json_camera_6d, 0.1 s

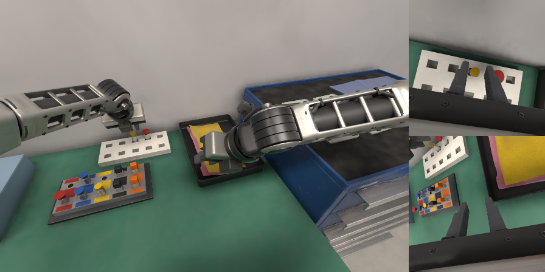R 3 57 454, -50 32 81, 87 15 47, 29. L -248 -29 634, -16 31 94, 96 -19 22, 28. Base. Head -20 40. Camera 466, 0 -77 -64
{"right": {"position": [0.003, 0.057, 0.454], "rotation": [-0.026, -0.936, 0.352, 0.868, 0.153, 0.472], "gripper": 0.029}, "left": {"position": [-0.248, -0.029, 0.634], "rotation": [-0.244, -0.932, 0.267, 0.957, -0.186, 0.224], "gripper": 0.028}, "base": [0.000, 0.000, 0.000], "head": [-0.350, 0.698]}

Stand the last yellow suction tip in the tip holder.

{"right": {"position": [0.003, 0.057, 0.454], "rotation": [-0.026, -0.936, 0.352, 0.868, 0.153, 0.472], "gripper": 0.029}, "left": {"position": [-0.248, -0.022, 0.639], "rotation": [-0.245, -0.932, 0.267, 0.957, -0.187, 0.224], "gripper": 0.028}, "base": [0.000, 0.000, 0.000], "head": [-0.350, 0.698]}
